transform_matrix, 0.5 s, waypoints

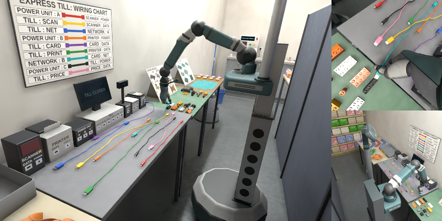R 554 60 851, 4 -60 -80, -5 80 -60, 0, tips 49 46 118, 21 47 121, 5 36 70. Base. Camera -40 1382 1343, 38 -85 -36, -90 -43 5
matrix: -0.998 -0.046 0.044 0.554 -0.063 0.798 -0.600 0.060 -0.007 -0.601 -0.799 0.851; gripper: 0.000; thumb: 0.049 0.046 0.118; index: 0.021 0.047 0.121; middle: 0.005 0.036 0.070
base: 0.000 0.000 0.000

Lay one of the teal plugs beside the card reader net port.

matrix: -0.913 -0.300 0.275 0.574 -0.405 0.733 -0.547 0.045 -0.038 -0.611 -0.791 0.874; thumb: 0.039 0.053 0.118; index: 0.021 0.043 0.119
